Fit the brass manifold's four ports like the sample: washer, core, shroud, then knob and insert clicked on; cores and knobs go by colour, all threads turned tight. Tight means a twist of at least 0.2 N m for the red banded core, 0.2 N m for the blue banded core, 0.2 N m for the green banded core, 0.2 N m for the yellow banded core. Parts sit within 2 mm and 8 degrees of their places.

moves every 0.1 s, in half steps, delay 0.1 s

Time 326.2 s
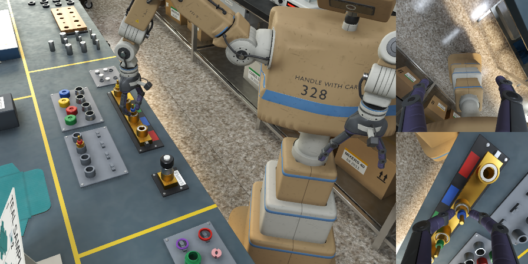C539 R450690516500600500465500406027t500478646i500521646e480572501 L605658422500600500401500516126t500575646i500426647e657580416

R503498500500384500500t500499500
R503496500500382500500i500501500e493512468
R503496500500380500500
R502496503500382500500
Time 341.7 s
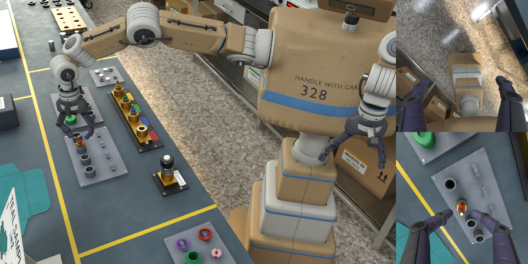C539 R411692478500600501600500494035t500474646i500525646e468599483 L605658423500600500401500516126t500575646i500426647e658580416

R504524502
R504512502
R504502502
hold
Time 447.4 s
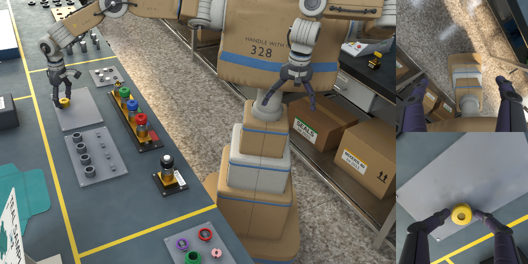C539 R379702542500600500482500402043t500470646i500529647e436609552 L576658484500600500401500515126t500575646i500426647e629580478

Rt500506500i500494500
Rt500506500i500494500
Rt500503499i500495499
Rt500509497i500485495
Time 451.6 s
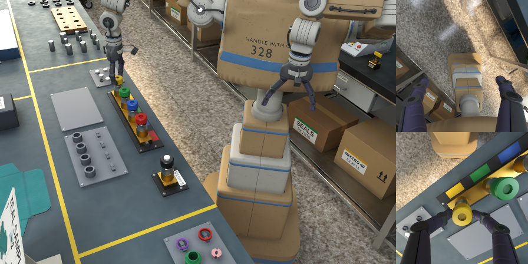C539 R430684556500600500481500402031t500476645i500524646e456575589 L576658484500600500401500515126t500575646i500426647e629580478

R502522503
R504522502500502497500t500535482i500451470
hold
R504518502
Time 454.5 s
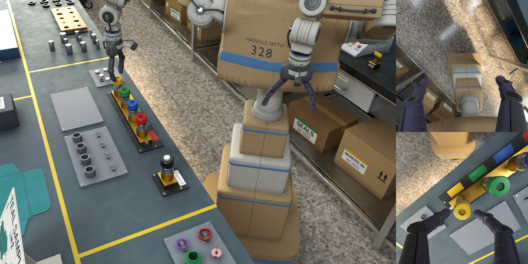C539 R430677556500600500478500403045t500469646i500531647e459571589 L576658484500600500401500515126t500575646i500426647e629580478

R501490502
hold
hold
R495490516t500505500i500494500
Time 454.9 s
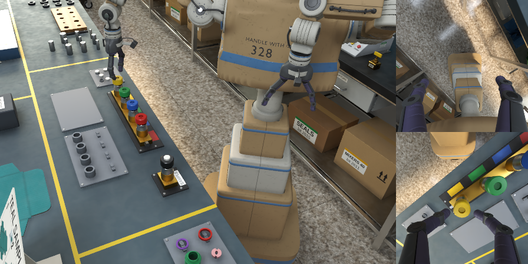C539 R430676556500600500478500403045t500469646i500531647e460571589 L576658484500600500401500515126t500575646i500426647e629580478

R483484535
R473480555t500505500i500494500
R465480571t500505500i500495500
R455490588t500509498i500486496
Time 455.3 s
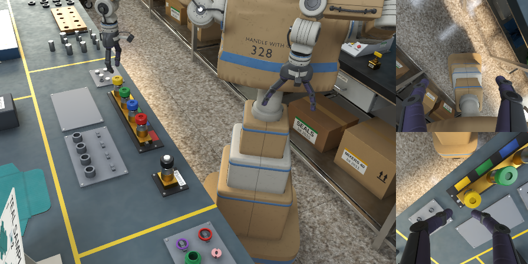C539 R424673567500600500478500403033t500475646i500525647e463570593 L576658484500600500401500515126t500575646i500426647e629580478

R448506598t500503500i500497500
R450538594
R460570577
R475582551
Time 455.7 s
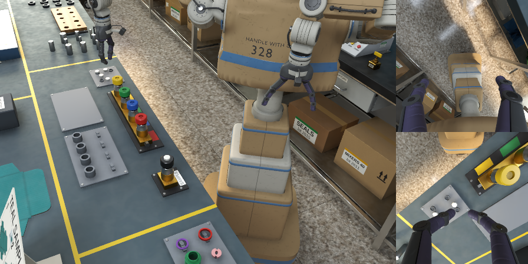C539 R415679584501600499478500403025t500478646i500520647e462574596 L576658484500600500401500515126t500575646i500426647e629580478

R490576527
R498558511i500501500
R502540503
R501524502
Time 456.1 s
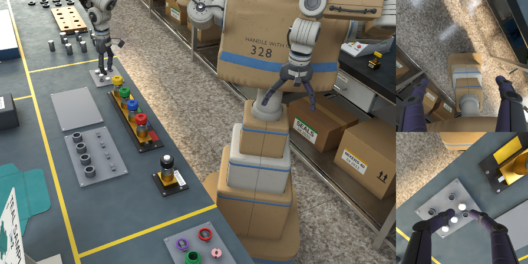C539 R412694590501600500478500402027t500478646i500521647e455584597 L576658484500600500401500515126t500575646i500426647e629580478

R501512502
R503504500
hold
hold
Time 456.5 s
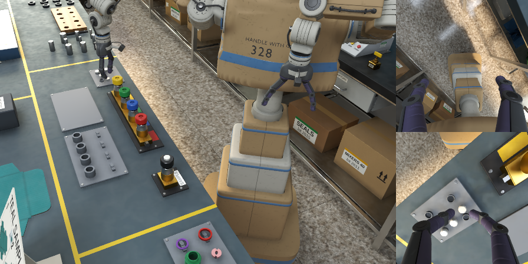C539 R412697590500600500478500403027t500478646i500522647e453587597 L576658484500600500401500515126t500575646i500426647e629580478

R501496502
R501498502
R501510502
R500522500
R500520500
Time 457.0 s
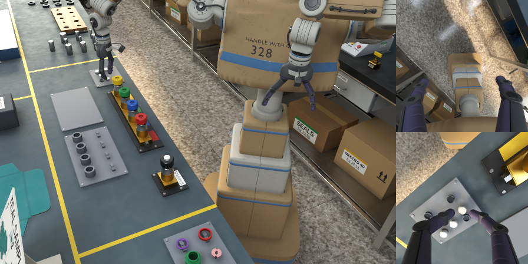C539 R412700589500600500478500402027t500478646i500522647e452589597 L576658484500600500401500515126t500575646i500426647e629580478

R501512502
R503504500
R503500500
hold
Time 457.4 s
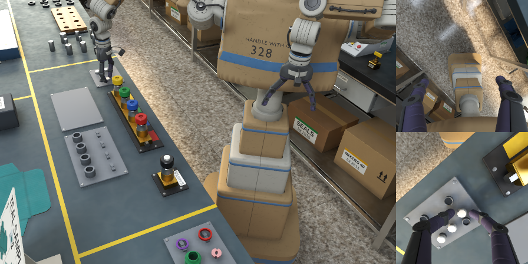C539 R412702589500600500478500403027t500478646i500522647e451590597 L576658484500600500401500515126t500575646i500426647e629580478

hold
Rt500505500i500494500
hold
Rt500505500
Rt500505500i500494500
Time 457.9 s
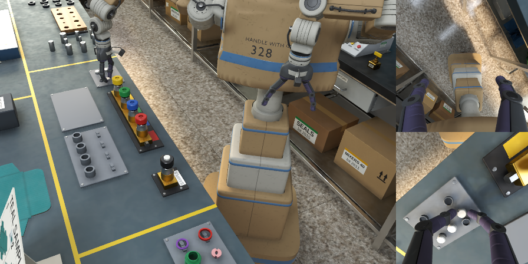C539 R412702589500600500478500403018t500483646i500517647e451590597 L576658484500600500401500515126t500575646i500426647e629580478

Rt500505500i500494500
Rt500501500i500497499
Rt500504498i500492496
Rt500505497i500491495
R501496502t500508497i500490496
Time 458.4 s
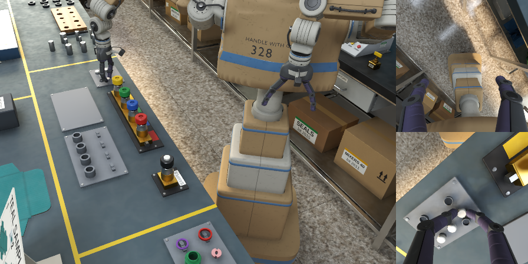C539 R412702589500600500478500403015t500483646i500515647e451590597 L576658484500600500401500515126t500575646i500426647e629580478

R501486502
R503476500i500492498
R508466491t500507498
R516458481
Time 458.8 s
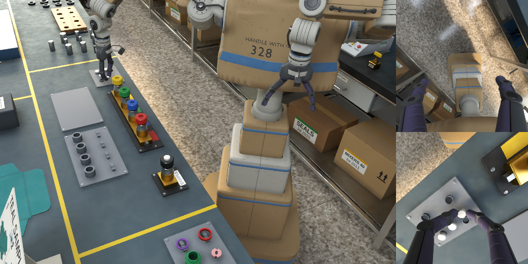C539 R412700589500600500478500402014t500484646i500515646e452589597 L576658484500600500401500515126t500575646i500426647e629580478

R524450465499500498500
R529440451e518458487
R535436439
R540434433
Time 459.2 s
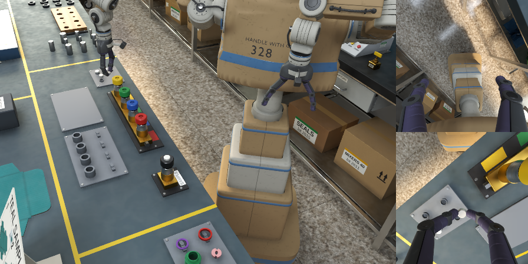C539 R416689582500600500478500402014t500485646i500516647e456581596 L576658484500600500401500515126t500575646i500426647e629580478

R544436428
R544440428
R538456437
R534470445
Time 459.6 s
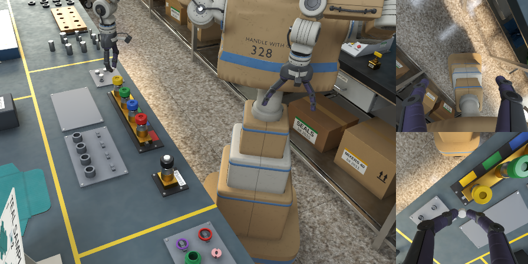C539 R425675564500600500478500402014t500485646i500516647e462571592 L576658484500600500401500515126t500575646i500426647e629580478

R524492462
R515508479
R507512490
R503508498
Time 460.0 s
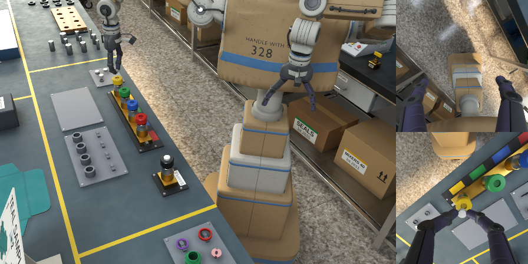C539 R429674557500600500478500403014t500485646i500516647e461571590 L576658484500600500401500515126t500575646i500426647e628580478

R504504502
R502500503
hold
R501498502
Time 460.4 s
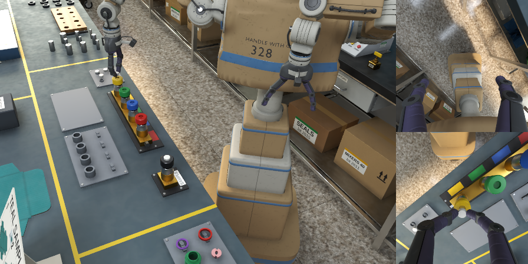C539 R429675556501600500478500403014t500485646i500516647e460572590 L576658484500600500401500515126t500575646i500426647e629580478

hold
hold
R505506504
R507514502
R506512501
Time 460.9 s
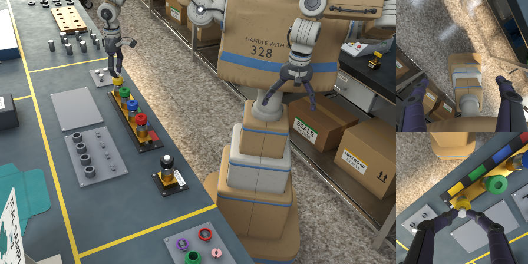C539 R430677556501600500478500403014t500485646i500516647e460572590 L576658484500600500401500515126t500575646i500426647e629580478

R504506502501500502500
R502502503
hold
hold
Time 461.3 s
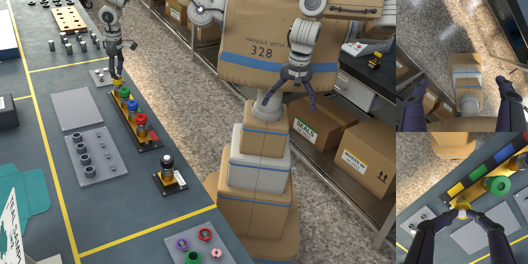C539 R430678556500600500478500402014t500485646i500516647e459573590 L576658484500600500401500515126t500575646i500426647e629580478

hold
Rt500503499i500495499
Rt500499500i500499500
R502498503t500498500i500502500
Rt500496500i500505500
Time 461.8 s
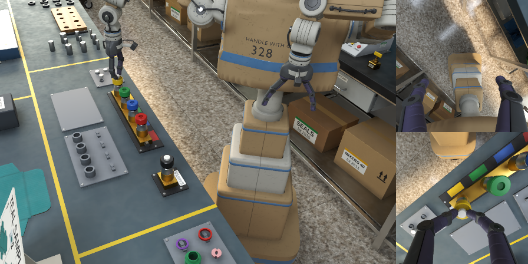C539 R430678556500600500478500402016t500483646i500516647e459573590 L576658484500600500401500515126t500575646i500426647e628580478

hold
hold
hold
Ri500503501
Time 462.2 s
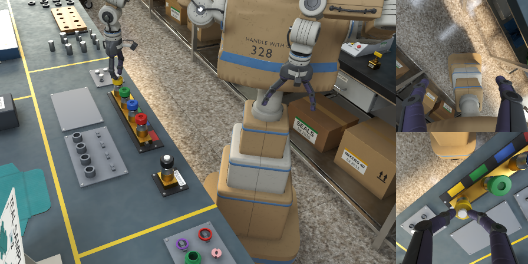C539 R430679556500600500478500403022t500480646i500519646e459573590 L576658484500600500401500515126t500575646i500426647e629580478

R503496500
R503494500i500503501
R501488502
R501482504i500500499
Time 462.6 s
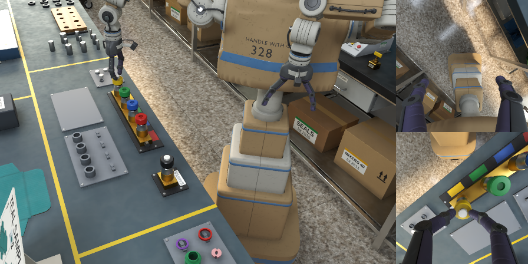C539 R430678556500600500478500403024t500480646i500521647e459573590 L576658484500600500401500515126t500575646i500426647e629580478

R503482515i500499500
R509486528
R509494528i500499500
R505502516
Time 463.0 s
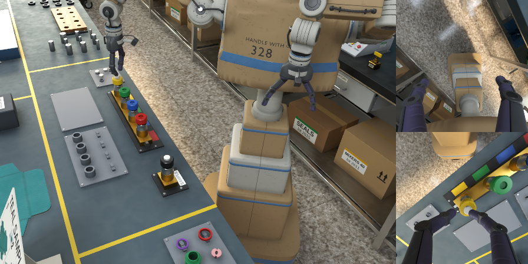C539 R431675560500600500478500403024t500480646i500521647e462571592 L576658484500600500401500515126t500575646i500426647e629580478

R502508503
R503512500
R501514502
R502516503
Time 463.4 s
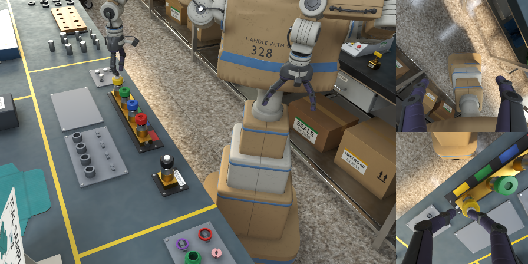C539 R431677560500600500478500402021t500480646i500518645e461572593 L576658484500600500401500515126t500575646i500426647e629580478

R504518505
Ri500503503
R503512508i500504505
R503506508
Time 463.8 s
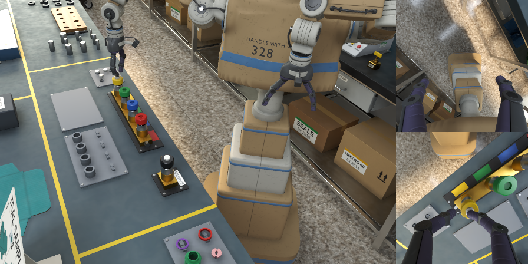C539 R431678560499600499478499402020t500480646i500517643e461573593 L576658484500600500401500515126t500575646i500426647e628580478

R503498508i500505506
R502488506i500505505
R502486503
hold
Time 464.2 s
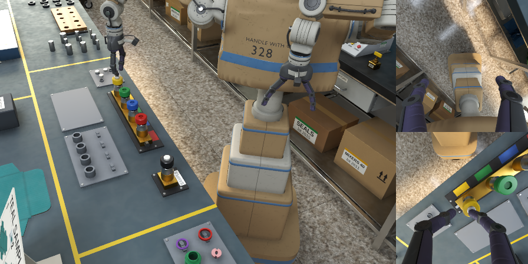C539 R431676561500600500478500403025t500480646i500521649e462572593 L576658484500600500401500515126t500575646i500426647e628580478

R506492501i500498498
hold
hold
R492494516500504500500t500497500i500502499
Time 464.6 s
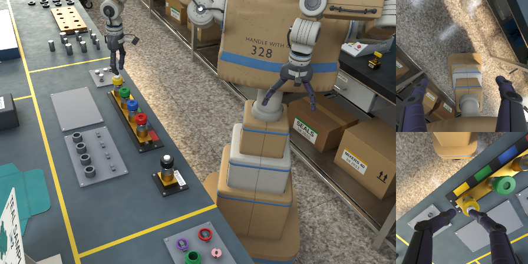C539 R431675561500600500478500403023t500480646i500520647e463571593 L576658484500600500401500515126t500575646i500426647e629580478

R481488529500508500500i500502499
R469482543498512501500
R460482557498514501500
R449486572500514500500
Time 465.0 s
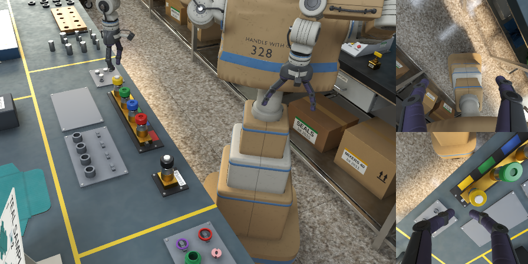C539 R424673570500600500470500405028t500477646i500522646e465571596 L576658484500600500401500515126t500575646i500426647e629580478

R439492582500514500500
R436508585501514502500
R441526581501514502500
R451552571501514502500
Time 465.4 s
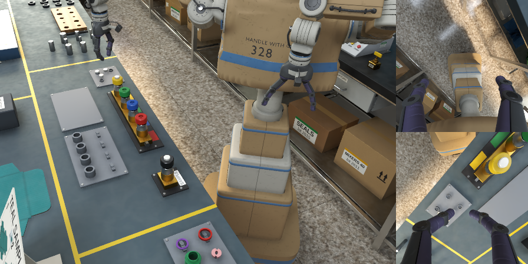C539 R411675588501600499459500409028t500477646i500522646e460576596 L576658484500600500401500515126t500575646i500426647e629580478

R460572557501516502500
R475574536501516502500
R487568520501514502500
R498550507501512502500
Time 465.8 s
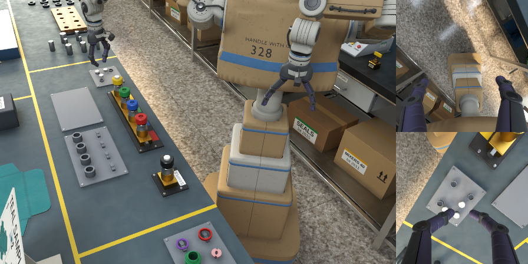C539 R404691597501600499449500414028t500477646i500522646e453589598 L576658484500600500401500515126t500575646i500426647e629580478

R501534502501510502500
R504522502
R504512502
hold
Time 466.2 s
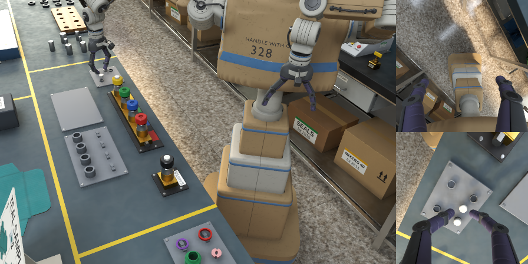C539 R404697597500600500446500416028t500477646i500522646e451592598 L576658484500600500401500515126t500575646i500426647e629580478

R501498502
R501498502
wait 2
R500498500
R498502497
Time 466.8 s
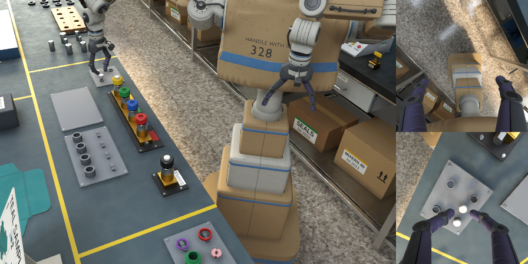C539 R404697597500600500446500416028t500477646i500522646e451593598 L576658484500600500401500515126t500575646i500426647e629580478

R499512498
R500520500
R501518502
R504510502501500502500
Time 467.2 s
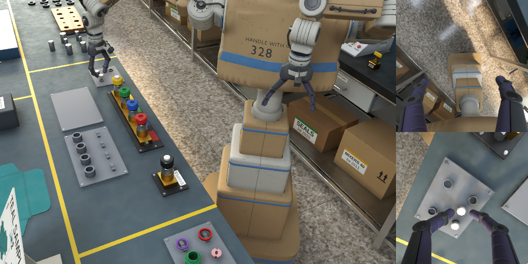C539 R403701596500600500446500416028t500477646i500522646e450595597 L576658484500600500401500515126t500575646i500426647e629580478

R503504500
hold
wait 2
Rt500506500i500495500
hold
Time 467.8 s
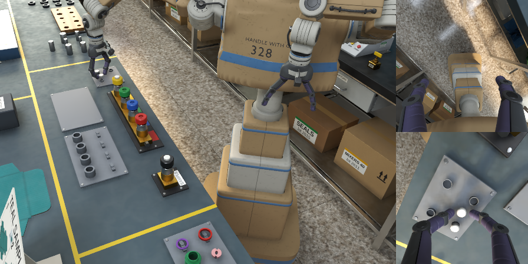C539 R403702596500600500446500416028t500477646i500522646e449596597 L576658484500600500401500515126t500575646i500426647e629580478

Rt500506500
Rt500506500i500495500
Rt500506500i500495500
Rt500502499i500499499
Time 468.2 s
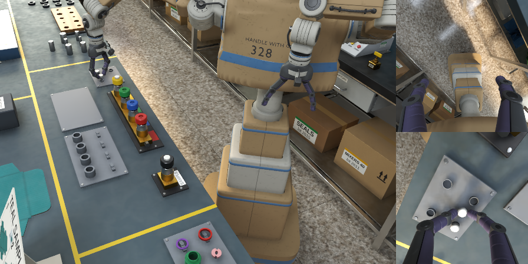C539 R403702596500600500446500416016t500485647i500517647e449596597 L576658484500600500401500515126t500575646i500426647e629580478

Rt500504498i500493498
Rt500505497i500491496
R503492500t500506498i500490497
R503482500
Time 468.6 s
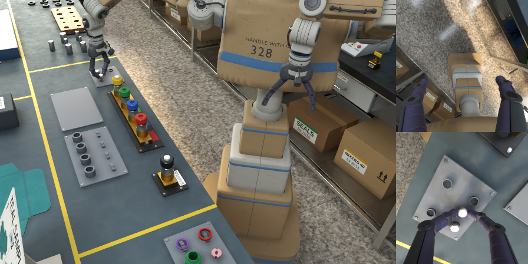C539 R403702596500600500446500416015t500485646i500517646e449596597 L576658484500600500401500515126t500575646i500426647e629580478

R506470498
R512456489499498498500
R520446473
R533440453500498500500
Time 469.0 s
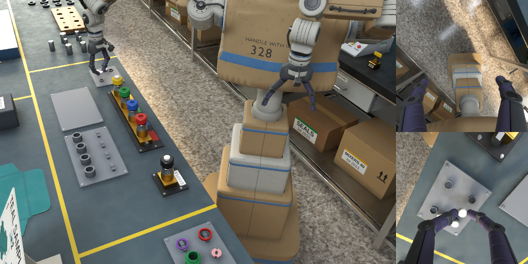C539 R404695594500600500446500416014t500485646i500516647e452590598 L576658484500600500401500515126t500575646i500426647e629580478

R544438435500498500500
R552438422499496498500
R557442413499496498500e520456487
R560446406499496498500
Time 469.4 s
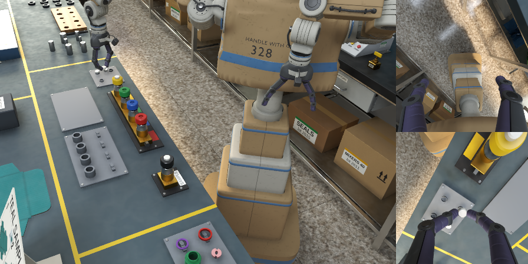C539 R414682579500600500448500414014t500485646i500516647e458579597 L576658484500600500401500515126t500575646i500426647e629580478

R561454405
R563458404499498498500
R565466402499496498500
R565474402
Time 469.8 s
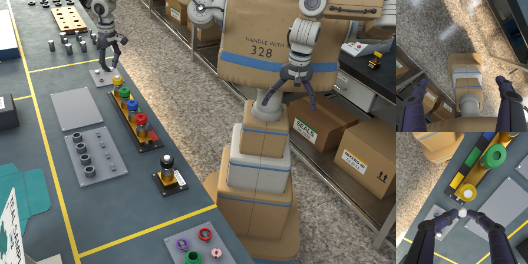C539 R425673560500600501450500413014t500485646i500516647e460574594 L576658484500600500401500515126t500575646i500426647e629580478

R559484409499498498500
R550498423499496498500
R537512445
R522520469496498498500
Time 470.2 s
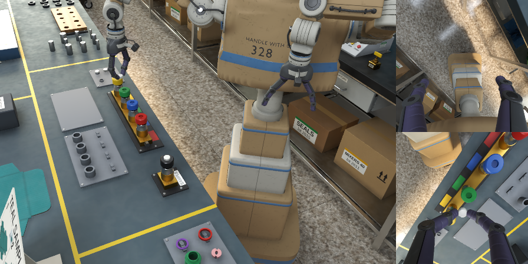C539 R437670540499600501453501412014t500485646i500516647e455574585 L576658484500600500401500515126t500575646i500426647e628580478

R512520486
R508514497
R503508500
hold
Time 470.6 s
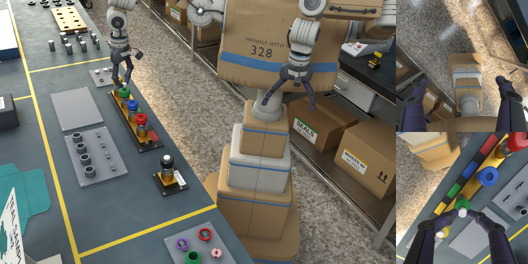C539 R440675536500600500453500412014t500485646i500516647e451577582 L576658484500600500401500515126t500575646i500426647e629580478

hold
R502498503
hold
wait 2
R502504503
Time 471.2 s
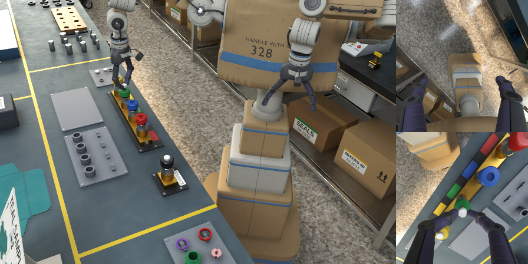C539 R440676536500600500453500412014t500485646i500516647e451577582 L576658484500600500401500515126t500575646i500426647e629580478

R501512504501500502500
R502512503
R503508500
hold
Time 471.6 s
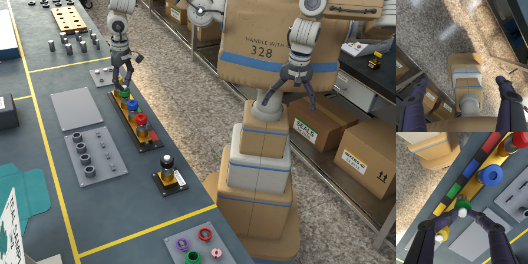C539 R440678536500600500453500412014t500485646i500516647e450579582 L576658484500600500401500515126t500575646i500426647e629580478

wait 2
Rt500504499i500494498
Rt500501499i500498499
R501498502t500499500i500501500
Rt500497500i500503500
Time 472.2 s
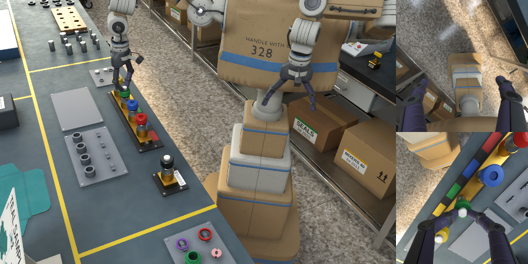C539 R440678536500600500453500412015t500485646i500517647e450579581 L576658484500600500401500515126t500575646i500426647e628580478

Rt500496500i500504500
hold
hold
hold
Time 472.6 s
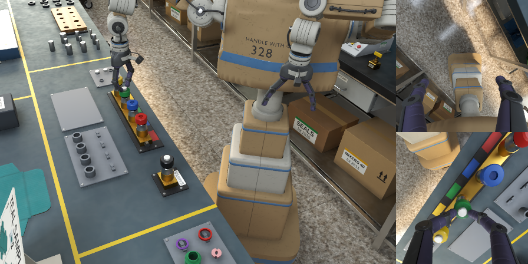C539 R439679536500600500453500412022t500481646i500520646e450579582 L576658484500600500401500515126t500575646i500426647e629580478

Ri500502501
R504494502i500502501
R504490502i500503501
R504484502t500499500i500499500
R505480506
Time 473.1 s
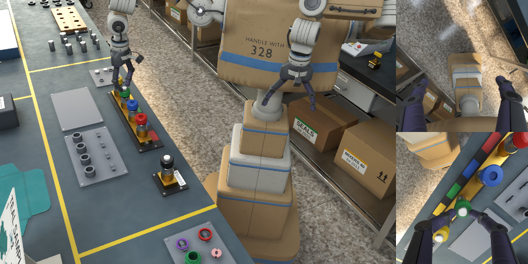C539 R440677536500600500453500412024t500481646i500521647e451578582 L576658484500600500401500515126t500575646i500426647e629580478

R513484520
R517492530
R513500520
R506504508
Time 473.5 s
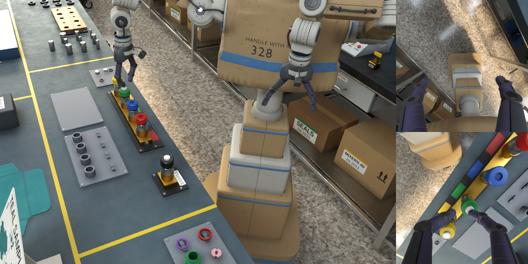C539 R442676540500600500453500412023t500480646i500520647e454576586 L576658484500600500401500515126t500575646i500426647e629580478

R501510502
R500514500
R502514503
R504516505
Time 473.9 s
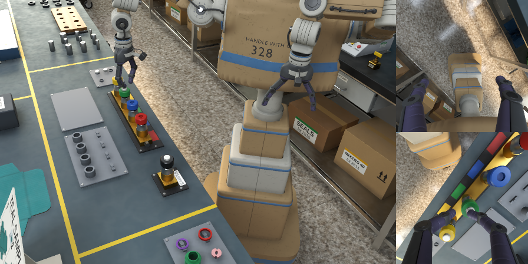C539 R442677540499600499453499412021t500480646i500517645e453577585 L576658484500600500401500515126t500575646i500426647e629580478

R505516506i500503503
Ri500504504
R505508506i500505505
R505502506
R505492506i500506505
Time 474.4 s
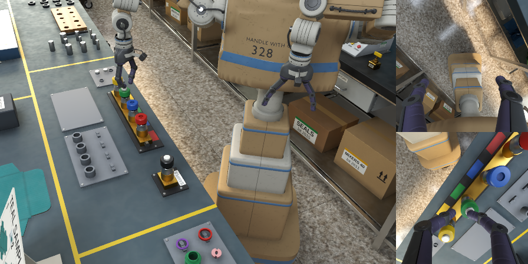C539 R442677540499600499453499412020t500480646i500517644e453577586 L576658484500600500401500515126t500575646i500426647e628580478

R505484506i500506505
R502486503i500505503
Ri500499499
Ri500497498
